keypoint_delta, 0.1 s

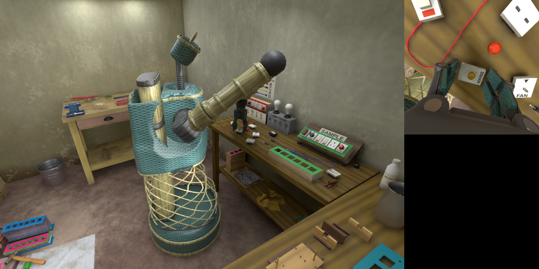R 249 666 1420, 0 100 0, 83 0 -57, 64. Base. Camera 1444, -2 44 90, 100 4 0

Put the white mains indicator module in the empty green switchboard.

R500500500522500485478500515 B500500500
